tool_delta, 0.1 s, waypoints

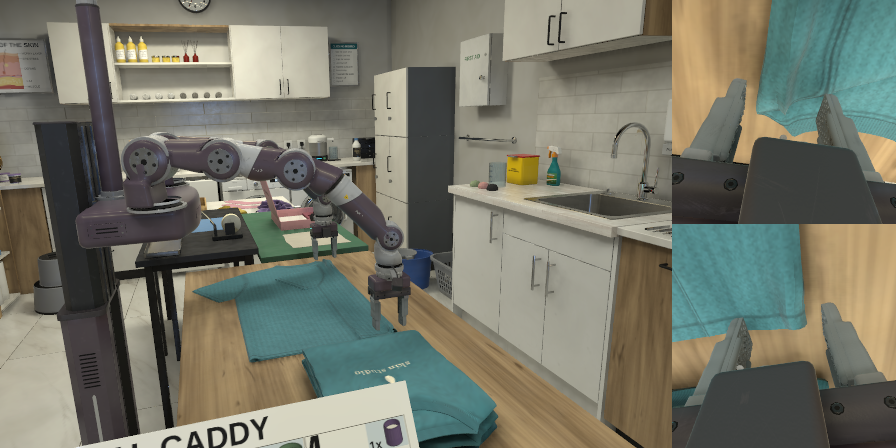R 116 507 1091, 0 100 0, 96 0 29, 60. L -59 505 1684, 0 100 0, -96 0 -28, 60. Base. Camera 1346, -1 22 97, 100 4 0

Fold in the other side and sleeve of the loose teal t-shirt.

R500503483500499501500 L500496483500500500500 B500500500
